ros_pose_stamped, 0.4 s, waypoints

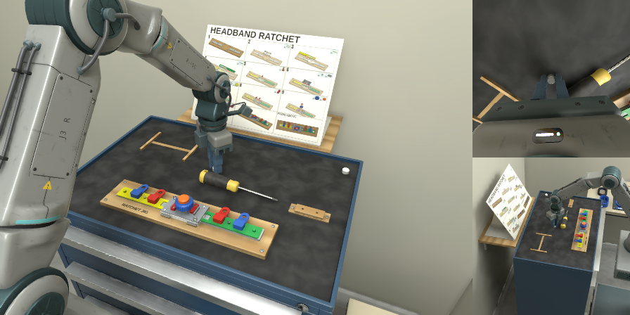R 586 -12 12, 1 -1 -100, -59 -81 0, 17. Base. Camera -39 -368 538, 74 35 -57, 43 -90 0
pose: {position: {x: 0.5864, y: -0.0116, z: 0.0121}, orientation: {x: 0.951, y: -0.308, z: 0.005, w: 0.001}}
gripper: {position: 0.0168}
base: {forward: 0.0000, left: 0.0000, turn_left: 0.000}

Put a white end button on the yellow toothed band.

pose: {position: {x: 0.5865, y: -0.0115, z: 0.0290}, orientation: {x: 0.951, y: -0.309, z: 0.005, w: 0.002}}
gripper: {position: 0.0000}
